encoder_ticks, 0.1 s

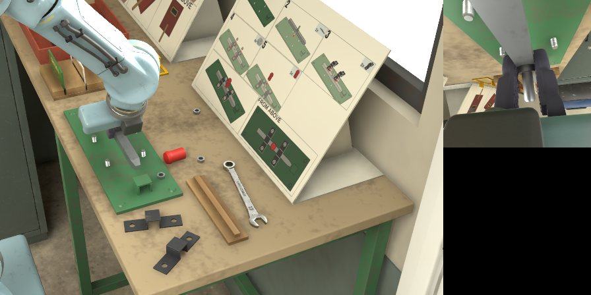R joints -22 10 -1 130 35 44 63, 387 215 972, 1 48 -88, -100 0 -2, 16. Torso joints 459. Camera 110 -741 1667, 36 72 -60, 90 -43 2
1796,2162,2032,3524,2442,2551,2761,16,459

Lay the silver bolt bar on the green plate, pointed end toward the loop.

1800,2175,2035,3533,2457,2539,2743,0,460
